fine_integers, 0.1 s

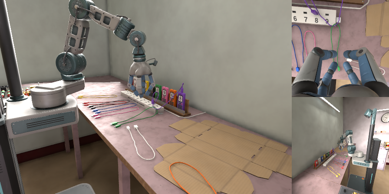R 462 -145 152, 9 0 -100, -66 -75 -6, 32, tips 0 -26 157, 25 0 157, 0 25 157, -25 0 157. Base. Camera -41 -921 416, 54 79 -30, 83 -56 1
46204,-14486,15182,-29081,10976,-1239,3174,0,-2581,15712,2523,0,15700,0,2493,15748,-2504,0,15738,0,0,0

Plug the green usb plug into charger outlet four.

41693,-13474,12977,-30003,10720,1450,3159,0,-2609,15687,2515,0,15705,0,2437,15687,-2535,0,15750,-4,0,0
